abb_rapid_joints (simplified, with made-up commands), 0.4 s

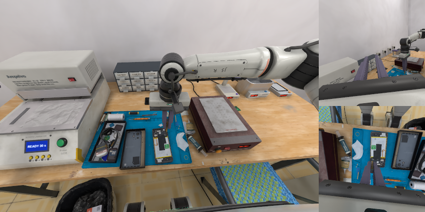R joints 100 25 -98 106 -82 84 -96, 408 -62 94, 0 0 -100, 7 100 0, 9. L joints 58 129 -71 126 29 47 -114, 377 345 354, 73 -68 1, -68 -73 0, 24. Torso joints 261. Base. Head -5 46. Camera 150 -7 481, 70 -6 -72, -9 -100 0
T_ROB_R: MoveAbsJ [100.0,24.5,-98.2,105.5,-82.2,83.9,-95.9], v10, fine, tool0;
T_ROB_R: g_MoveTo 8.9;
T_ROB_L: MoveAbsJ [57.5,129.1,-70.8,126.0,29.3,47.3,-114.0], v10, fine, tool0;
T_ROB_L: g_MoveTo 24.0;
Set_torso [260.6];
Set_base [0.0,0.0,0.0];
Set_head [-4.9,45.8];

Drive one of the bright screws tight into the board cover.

T_ROB_R: MoveAbsJ [98.6,24.8,-96.9,105.9,-83.5,84.8,-130.6], v20, fine, tool0;
T_ROB_R: g_MoveTo 0.0;
T_ROB_L: MoveAbsJ [57.5,129.1,-70.7,126.0,29.3,47.3,-113.8], v10, fine, tool0;
